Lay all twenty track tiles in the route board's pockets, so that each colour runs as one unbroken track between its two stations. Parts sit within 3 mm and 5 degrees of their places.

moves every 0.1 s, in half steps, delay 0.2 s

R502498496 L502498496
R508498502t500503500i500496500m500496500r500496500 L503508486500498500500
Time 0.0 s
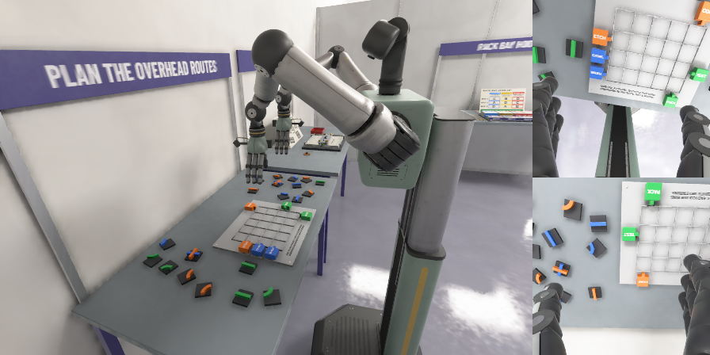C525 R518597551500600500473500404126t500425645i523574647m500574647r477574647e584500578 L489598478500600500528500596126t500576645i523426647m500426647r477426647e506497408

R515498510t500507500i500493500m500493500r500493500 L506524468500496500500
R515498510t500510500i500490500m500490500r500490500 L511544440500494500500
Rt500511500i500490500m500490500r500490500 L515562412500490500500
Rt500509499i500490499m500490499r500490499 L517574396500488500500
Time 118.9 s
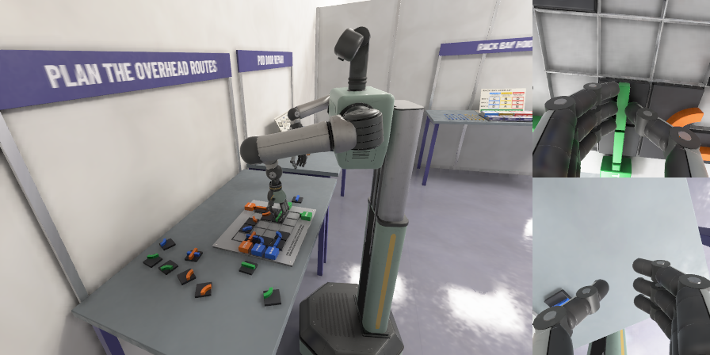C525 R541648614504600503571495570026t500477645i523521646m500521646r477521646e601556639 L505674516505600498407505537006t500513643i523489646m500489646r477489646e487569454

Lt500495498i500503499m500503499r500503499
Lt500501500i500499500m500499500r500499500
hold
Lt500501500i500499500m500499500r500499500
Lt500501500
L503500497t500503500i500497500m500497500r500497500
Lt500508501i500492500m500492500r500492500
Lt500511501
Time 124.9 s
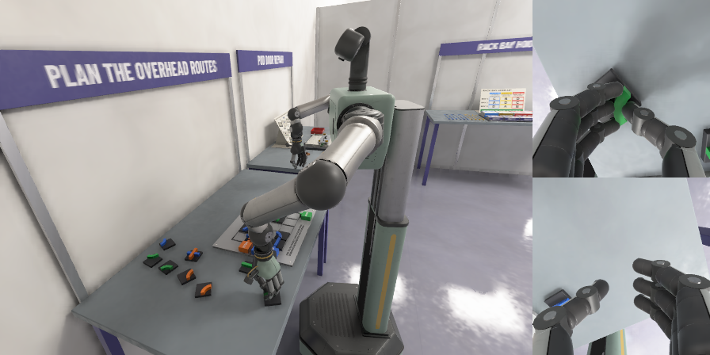C525 R540648614504600503571495570026t500477645i523521646m500521646r477521646e601556639 L491677405504600497423505564006t500510644i523493646m500486646r477493646e525559362

L504494499
L504486499
L502466499
L503452503500502500500
L504452520500514500500
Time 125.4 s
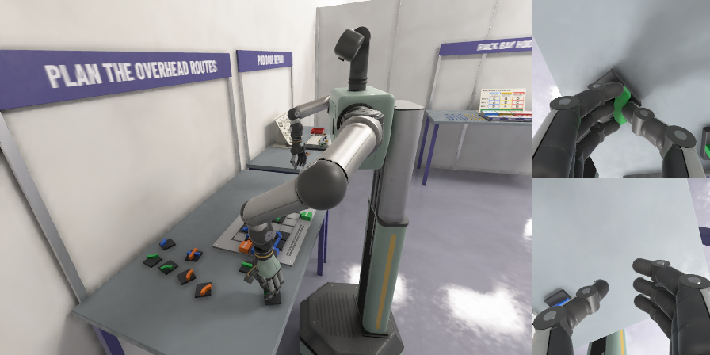C525 R540648614504600504571495570026t500477645i523521646m500521646r477521646e601556639 L491673405504600497423505563006t500510644i523493646m500486646r477493646e527558361

L505460543500528500500
L509474576500546500500e447490534
L512484605500562500500
L514490615499568498500
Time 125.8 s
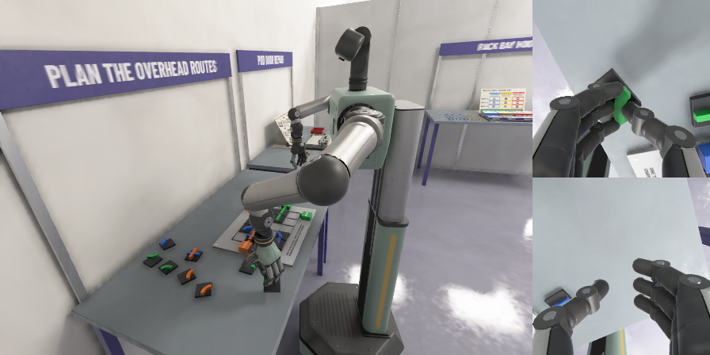C525 R541648614504600504571495570026t500477645i523521646m500521646r477521646e601556639 L492665414503600496437505578006t500510644i523493646m500486646r477493646e523555363

L515496617499568498500
L515498617502570499500
L517500612502570499500e423506598
L515498612502568499500e428502609
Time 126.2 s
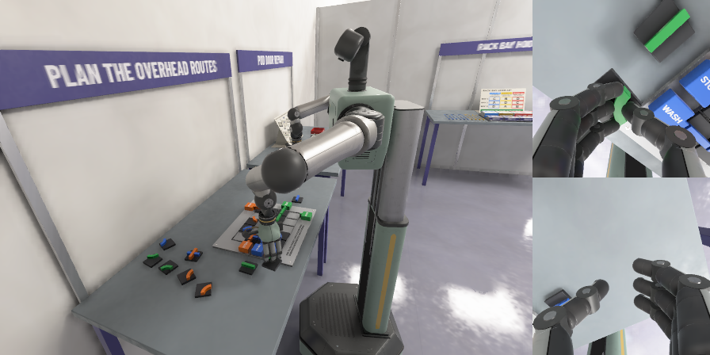C525 R540648614504600503571495570026t500477645i523521646m500521646r477521646e601556639 L495664440501600495485506599006t500510644i523493646m500486646r477493646e504556381

L514500615502568499500
L514500615502568499500
L515498612500568500500
L515498612501570502500
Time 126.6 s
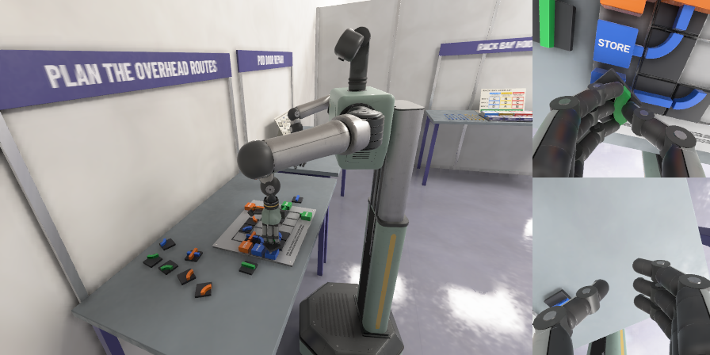C525 R540648615504600503571495570026t500477645i523521646m500521646r477521646e601556639 L498664465499600495536505593006t500510644i523493646m500486646r477493646e489558405

L514500615503570501500
L513504613502568499500e488502619
L513506607502566499500e495498612
L512508584502552499500
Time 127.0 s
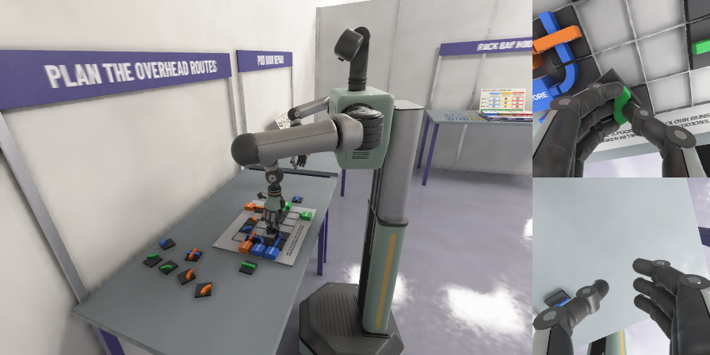C525 R540648615504600503571495570026t500477645i523521646m500521646r477521646e601556639 L501665491496600496578505563006t500510644i523493646m500486646r477493646e484559432

L508510553503532501500
L505506522503514501500
L501500504500504500500
hold
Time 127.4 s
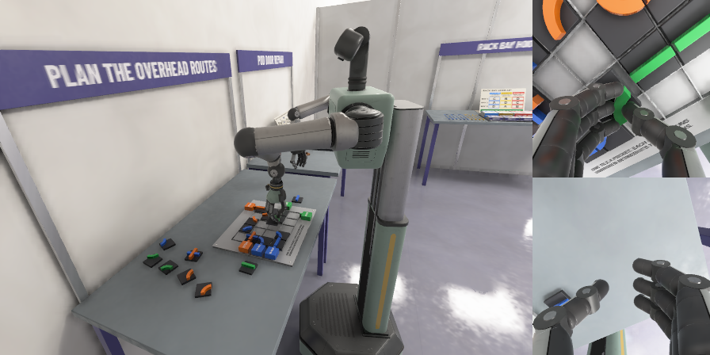C525 R541648615504600503571495570026t500477645i523521646m500521646r477521646e601555639 L503667504496600498592505539006t500510644i523493646m500486646r477493646e484559445

L501498497
hold
hold
L503498497
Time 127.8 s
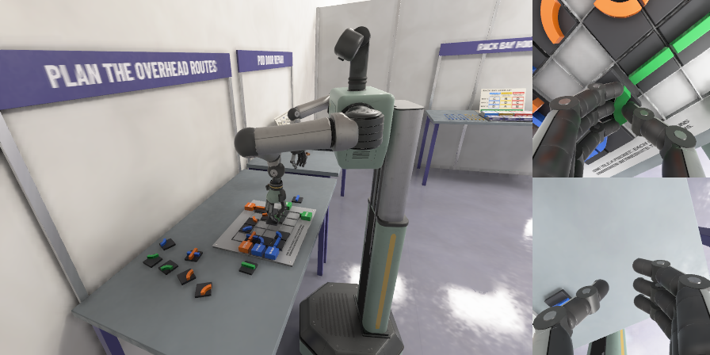C525 R540648615504600503571495570026t500477645i523521646m500521646r477521646e601555639 L502667504496600498592505539006t500510644i523493646m500486646r477493646e484559445

L502498495
hold
hold
hold
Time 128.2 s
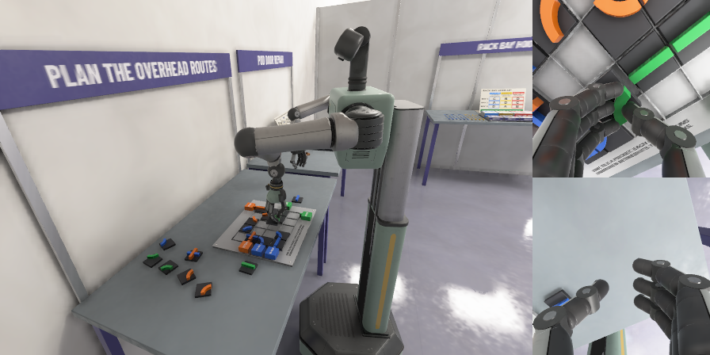C525 R541648614504600503571495570026t500477645i523521646m500521646r477521646e601555639 L502667504496600498592505539006t500510644i523493646m500486646r477493646e484559445

L504516499501498502500
L506530498
L506530498
L502520499
L501514497500498500500
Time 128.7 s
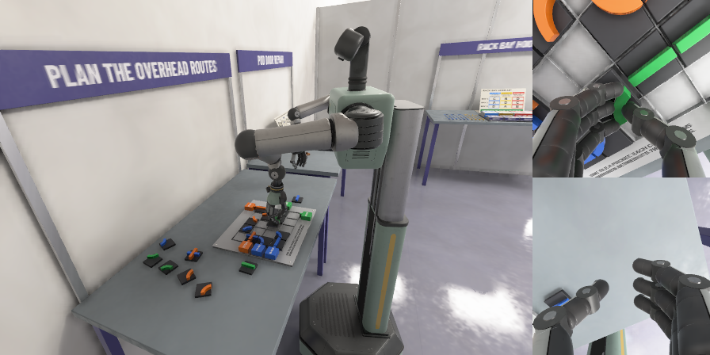C525 R541648615504600503571495570026t500477645i523521646m500521646r477521646e601555639 L503671504495600498592505540006t500510644i523493646m500486646r477493646e485563446

L503512497
hold
hold
hold
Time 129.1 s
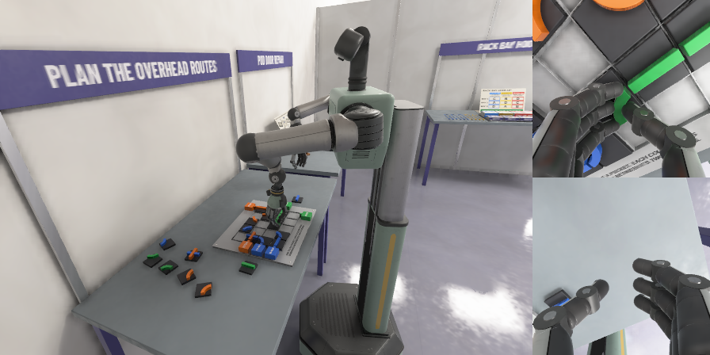C525 R540648615504600503571495570026t500477645i523521646m500521646r477521646e601555639 L503674504495600498591505541006t500509644i523493646m500486646r477493646e485564446

hold
Lt500486493i500508497m500510497r500509496
Lt500495498i500503499m500503499r500503499
L501498497t500501500i500499500m500499500r500499500
hold
Li500499500m500499500r500499500
Lt500501500i500499500m500499500r500499500
Lt500503500i500497500m500497500r500497500
Lt500508500i500490500m500494500r500491500
Lt500512500i500489500m500492500r500489500
Lt500513501m500495500
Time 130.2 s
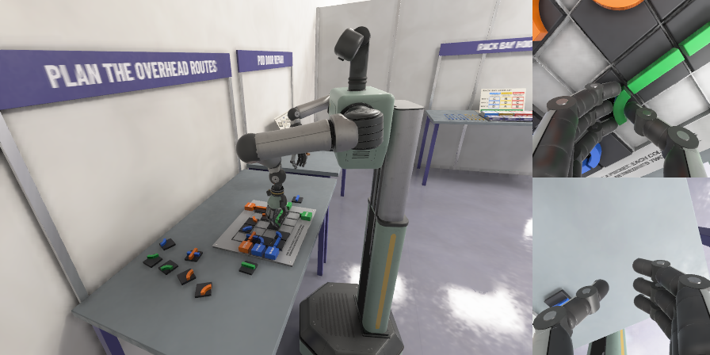C525 R541648615504600503571495570026t500477645i523521646m500521646r477521646e601555639 L503674504495600498591505541015t500514644i523488646m500481647r477488646e485564446

L501488497t500512501m500498500
L501472497t500510501m500501500
L494466485501496502500t500502500m500502500
L487470468500490500500t500497500m500502500
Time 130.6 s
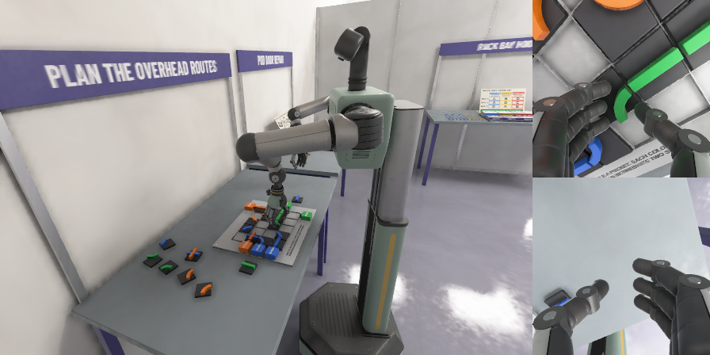C525 R540648615504600503571495570026t500477645i523521646m500521646r477521646e601555639 L503671503495600498591505541032t500526645i523480646m500477647r477480647e485563445

L473478440500482500500t500495500
L462484412500472500500m500501500
L456492395502468499500
L452496392502466499500
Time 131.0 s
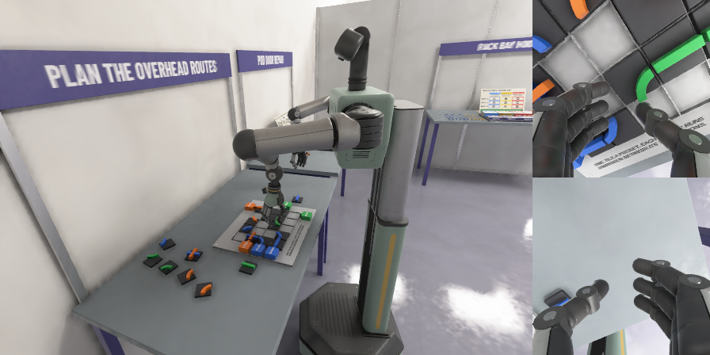C525 R541648615504600503571495570026t500477645i523521646m500521646r477521646e601555639 L497667492495600497585506552028t500524645i523480646m500479647r477479647e484558432

L453500394500466500500
L454500396498468501500
L454500396498468501500
L454500398500466500500
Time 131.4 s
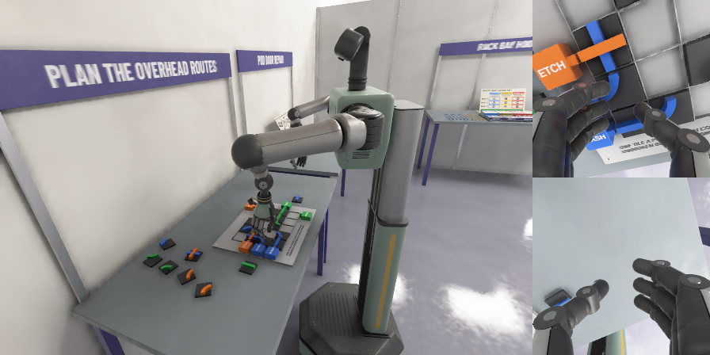C525 R540648614504600503571495570026t500477645i523521646m500521646r477521646e601555639 L486666469496600496569505572026t500523645i523479646m500479647r477479647e488556409

L454506396500466500500e536492423
L453510394500468500500e535492436
L462512412500474500500e530502451
L474514441500482500500e517506474
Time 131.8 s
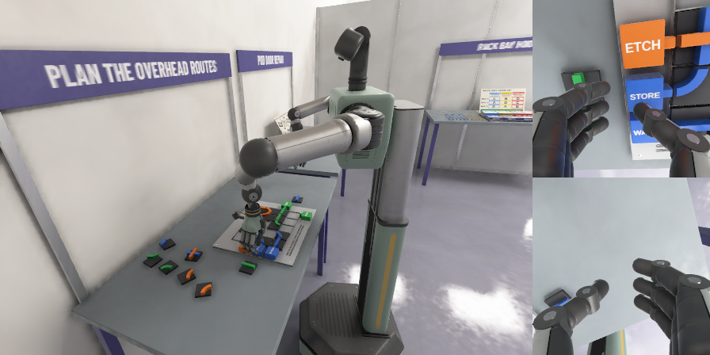C525 R541648614504600503571495570026t500477645i523521646m500521646r477521646e601555639 L476668447498600496549505587026t500523645i523479646m500479647r477479647e496554391

L488512470500490500500e507508491
L496504489e503506497
Le499502503
hold
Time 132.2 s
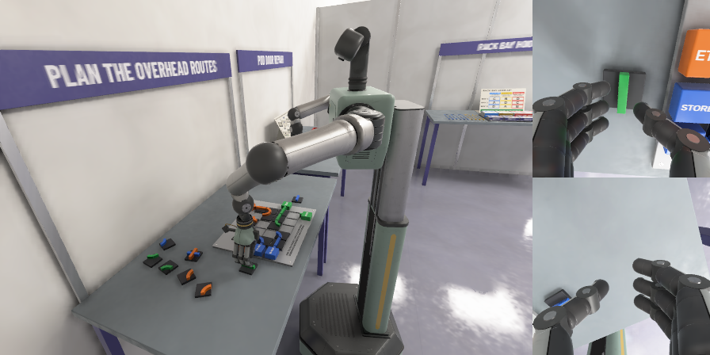C525 R540648614504600503571495570026t500477645i523521646m500521646r477521646e601555639 L472670438498600496541505591026t500523645i523479646m500479647r477479647e499555387

hold
L500512500r500501500
L498526501t500497500i500503500m500504500r500504500
L500530500t500496500i500504500m500505500r500505500
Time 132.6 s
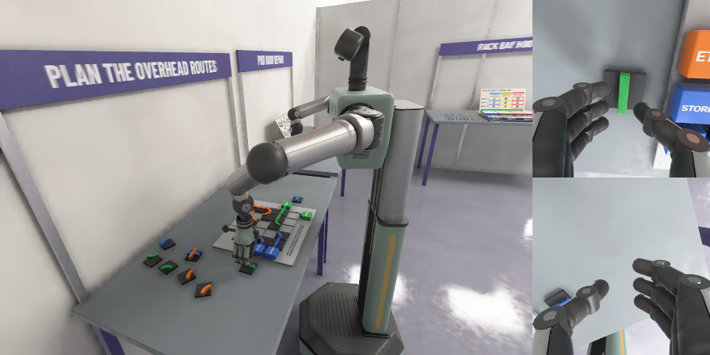C525 R541648614504600503571495570026t500477645i523521646m500521646r477521646e601555639 L472671439498600496541505591026t500523645i523479646m500479647r477479647e499556387

L500524500t500496500i500504500m500505500r500505500
L502516499t500496500i500504500m500505500r500505500
L502508499t500496500i500504500m500505500r500505500
Lt500496500i500504500m500505500r500505500
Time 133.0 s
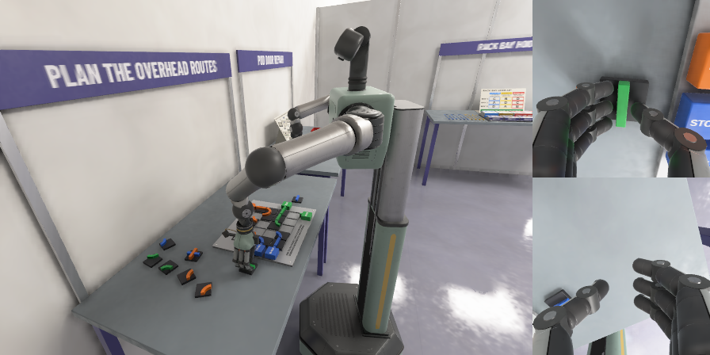C525 R540648614504600503571495570026t500477645i523521646m500521646r477521646e601555639 L471676439498600496542505591017t500519645i523484646m500484647r477485647e498559389

L501504497t500496500i500504500m500505500r500505500
Lt500496501i500504501m500501500r500500499
Li500502500r500499499
L503504497t500498499i500502499m500504499r500504499
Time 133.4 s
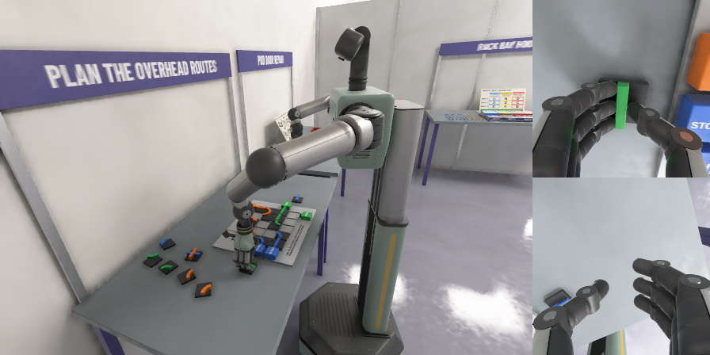C525 R541648614504600503571495570026t500477645i523521646m500521646r477521646e601555639 L471676439498600496542505591010t500515645i523487647m500487647r477487647e498559389

Lt500490495i500507496m500509496r500510497
L503502497t500483491i500511495m500514495r500514496
L503496497t500480490i500512495m500513495r500513495
L502486499t500480490m500513495
L502466499
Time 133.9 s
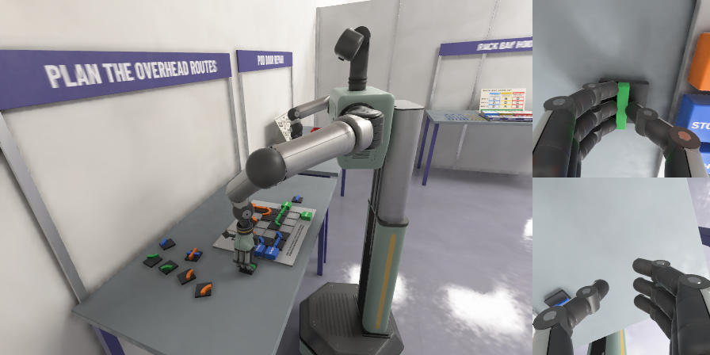C525 R540648614504600503571495570026t500477645i523521646m500521646r477521646e601555639 L472676439498600496542505591007t500514644i523489646m500489647r477490646e498559389

L504452500500498500500
L513452516500488500500
L526462537498476501500
L543474564498460501500
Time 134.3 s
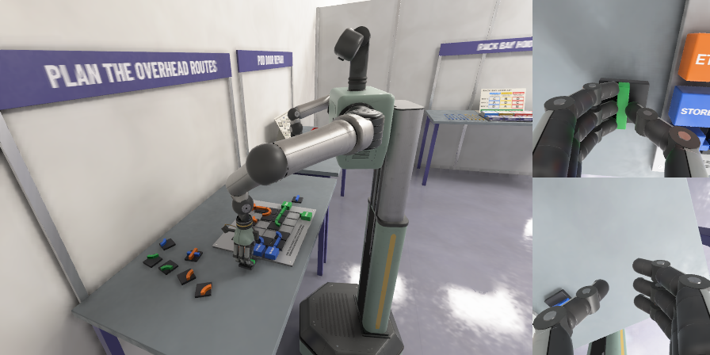C525 R541648614504600503571495570026t500477645i523521646m500521646r477521646e601555639 L473668440498600496538505592006t500514644i523489646m500489647r477490646e499555387

L558484585500446500500e469510556
L564492595500438500500e464516571
L566496599500436500500e464522577
L567498596500436500500e468528582
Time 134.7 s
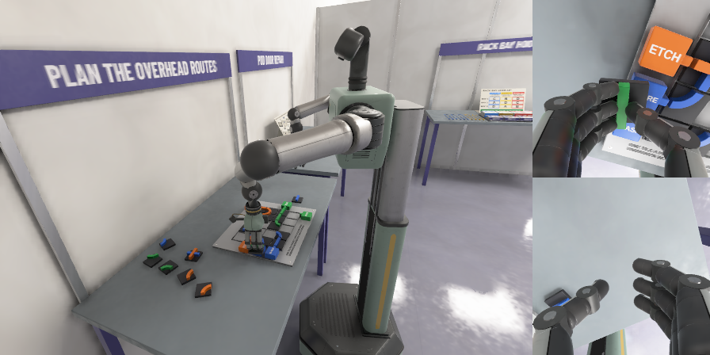C525 R540648614504600504571495570026t500477645i523521646m500521646r477521646e601555639 L484664457500600495502505600006t500513644i523489646m500490647r477490646e493556398

L567498596500436500500e469514594
L566500594500436500500e473508599
L564500595500436500500e480510605
L564500595501436502500e486502609
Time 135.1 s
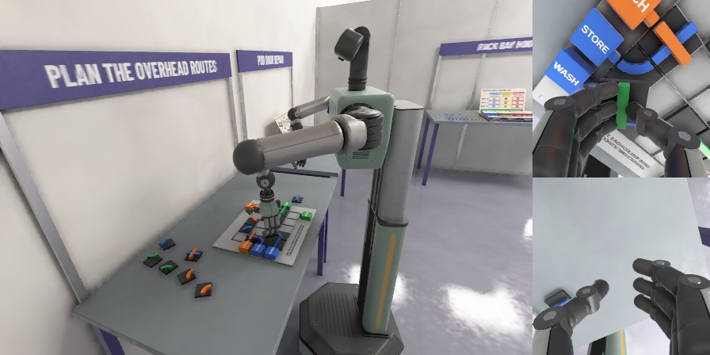C525 R540648614504600503571495570026t500477645i523521646m500521646r477521646e601555639 L498664479502600495456505590006t500513644i523489646m500490647r477490646e486560418

L563500593501436502500e494512604
L565502592500438500500e501510605
L564508589502440499500e509512602
L549510569501452502500e511514580
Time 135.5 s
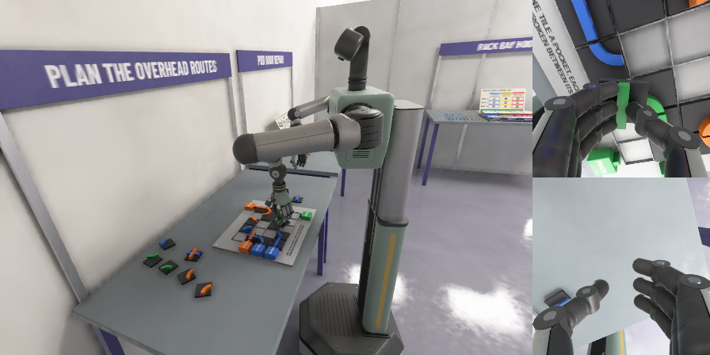C525 R540648615504600503571495570026t500477645i523521646m500521646r477521646e601555639 L512665500504600496420505560006t500513644i523489646m500490647r477490646e484562441

L532510543500468500500
L515506520502484499500
hold
hold
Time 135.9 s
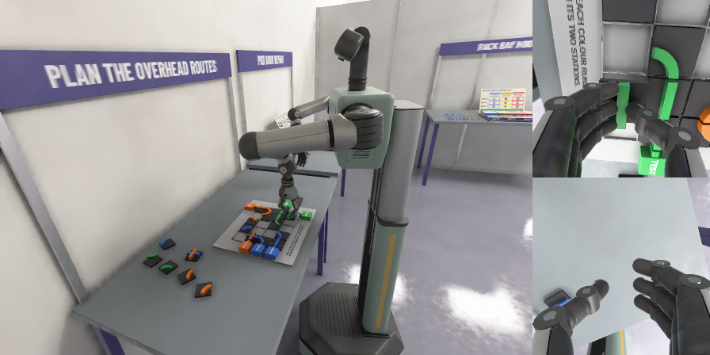C525 R541648615504600503571495570026t500477645i523521646m500521646r477521646e601556639 L519667511505600498407505538006t500513644i523489646m500490647r477490646e486565453

hold
L502514495503502501500
L501526493503504501500
L500526494
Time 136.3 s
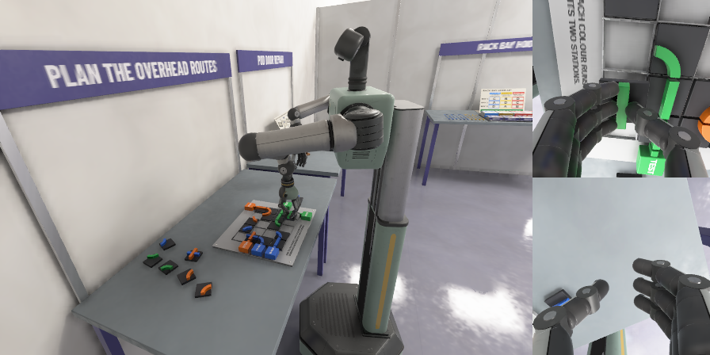C525 R540648615504600503571495570026t500477645i523521646m500521646r477521646e601556639 L519668511505600499408505538006t500513644i523489646m500490647r477490646e486566452

L501520497
L502516499
L501512497
L501506497
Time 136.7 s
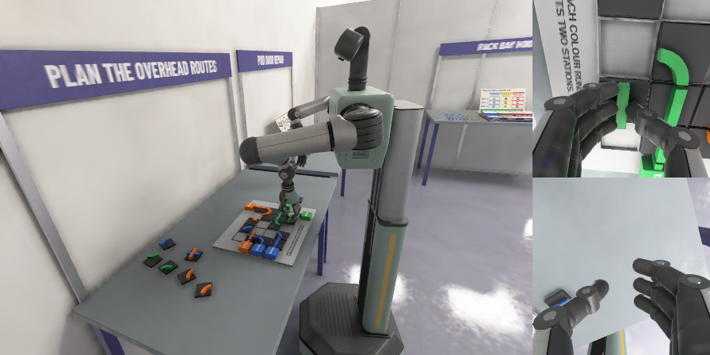C525 R540648614504600503571495570026t500477645i523521646m500521646r477521646e601556639 L519673510505600499408505539006t500513644i523489646m500490647r477490646e487569452

L501502497
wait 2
L501500497t500489496i500505498m500506498r500506498
Lt500501500i500501500m500501500r500501500
Li500499500m500499500r500499500
hold
L501500497t500501500i500499500m500499500r500499500
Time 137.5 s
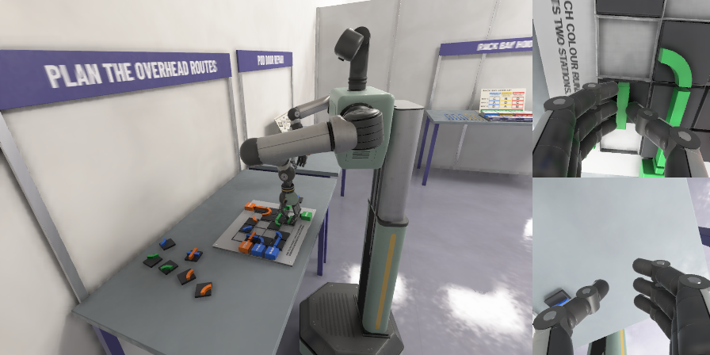C525 R541648615504600503571495570026t500477645i523521646m500521646r477521646e601556639 L519674510504600499408504539010t500515644i523487646m500488647r477488647e487570452

Li500499500m500499500r500499500
Lt500505500i500495500m500495500r500495500
Lt500509501i500493500m500491500r500491500
Lt500511501
Lt500511501i500496500m500495500
L501490497t500510501
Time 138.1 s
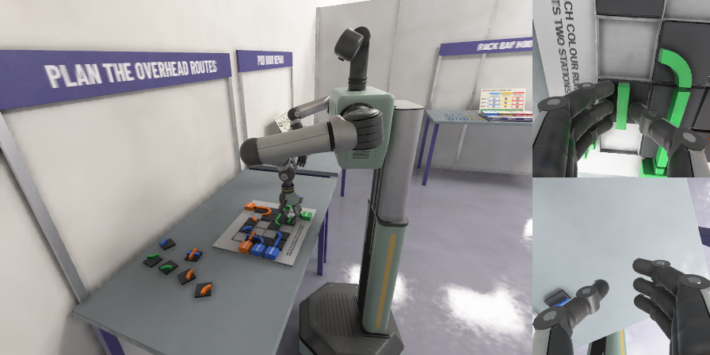C525 R541648615504600503571495570026t500477645i523521646m500521646r477521646e601556639 L519674510504600499408504539022t500520644i523481646m500481647r477481647e487570452

L501474497t500508501
L493466488500490500500t500500501
L480468471500478500500t500495500i500499500
L459476447500458500500
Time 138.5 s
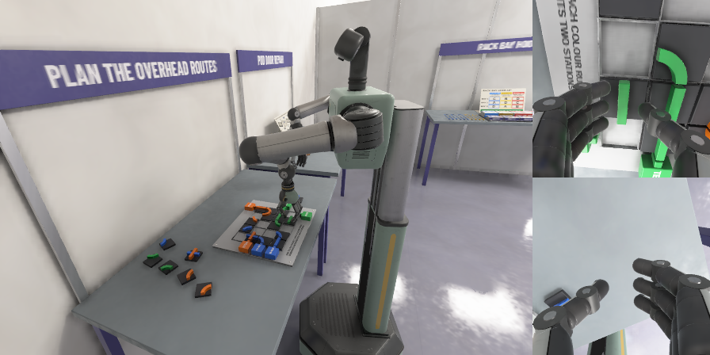C525 R540648615504600503571495570026t500477645i523521646m500521646r477521646e601556639 L518670509504600499407504536032t500529645i523480646m500479647r477479647e486567450

L436484422500436500500
L426492407500424500500
L422496404500422500500e508488380
L425500405500422500500t500499500e516488386
